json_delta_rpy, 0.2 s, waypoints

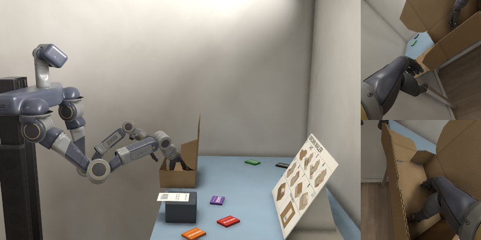R 635 14 865, 2 1 -100, 66 75 2, 95, tips 15 -8 124, 20 98 126, 2 105 125, -13 99 121, -28 100 105. L 524 261 884, 29 -1 -96, -96 2 -29, 36, tips 16 -25 124, 21 -73 125, 4 -77 125, -12 -78 122, -27 -80 110. Base. Camera 728 -1708 1486, -5 98 -20, 100 5 -1

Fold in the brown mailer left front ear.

{"right": {"position": {"x": -4.2, "y": -2.5, "z": -25.3}, "rotation": {"roll": -0.6, "pitch": 1.4, "yaw": 0.3}, "grip": 0.83, "thumb": {"thumb_x": 1.1, "thumb_y": 19.0, "thumb_z": 3.2}, "index": {"index_x": 0.1, "index_y": -6.2, "index_z": 1.0}, "middle": {"middle_x": 2.1, "middle_y": -6.2, "middle_z": 1.0}, "ring": {"ring_x": 0.0, "ring_y": 0.2, "ring_z": 0.0}, "little": {"little_x": 0.1, "little_y": 0.5, "little_z": 0.8}}, "left": {"position": {"x": -13.5, "y": -17.3, "z": -16.3}, "rotation": {"roll": -0.4, "pitch": -8.5, "yaw": 0.0}, "grip": 0.48, "thumb": {"thumb_x": -0.3, "thumb_y": 8.4, "thumb_z": 0.5}, "index": {"index_x": 0.0, "index_y": -3.7, "index_z": 0.3}, "middle": {"middle_x": 0.0, "middle_y": 0.5, "middle_z": 0.6}, "ring": {"ring_x": 0.0, "ring_y": 0.2, "ring_z": 0.0}, "little": {"little_x": 0.1, "little_y": 0.2, "little_z": 0.0}}, "base": {"forward": -0.1, "left": 0.0, "turn_left": 0.0}}
